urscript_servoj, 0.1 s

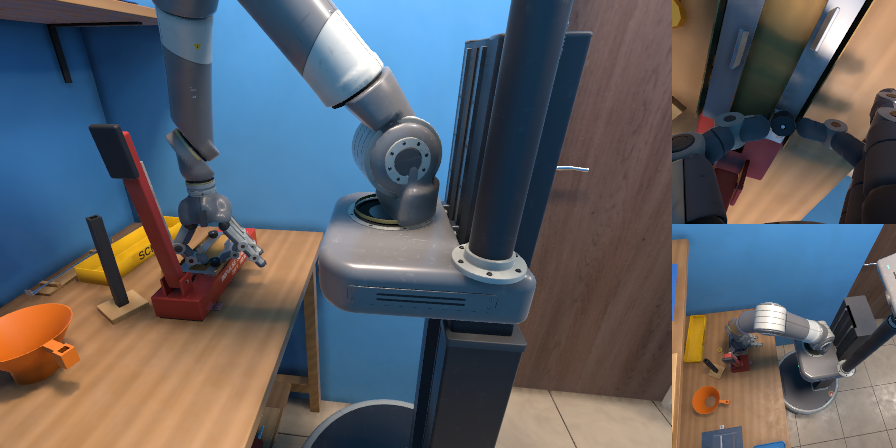R joints -17 34 -36 127 32 35 98, 461 -112 78, 0 0 -100, -93 -37 0, 26, tips 0 -26 157, 30 103 174, 0 23 160, -30 106 172. Torso joints 811. Base. Camera 85 561 511, 11 -90 -43, -99 -12 -1
servoj([-0.2888, 0.5950, -0.6299, 2.2223, 0.5499, 0.6145, 1.7187])
rq_move(212)
set_thumb([0.000, -0.026, 0.157])
set_index([0.030, 0.103, 0.174])
set_middle([0.000, 0.023, 0.160])
set_ring([-0.030, 0.106, 0.172])
set_torso([0.811])
set_base([0.000, 0.000, 0.0000])

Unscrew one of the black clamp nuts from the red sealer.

servoj([-0.3986, 0.6474, -0.7559, 2.2224, 0.6644, 0.6800, 2.0682])
rq_move(209)
set_thumb([0.000, -0.027, 0.157])
set_index([0.030, 0.113, 0.166])
set_middle([0.000, 0.024, 0.160])
set_ring([-0.030, 0.115, 0.166])
set_base([0.000, 0.000, 0.0002])
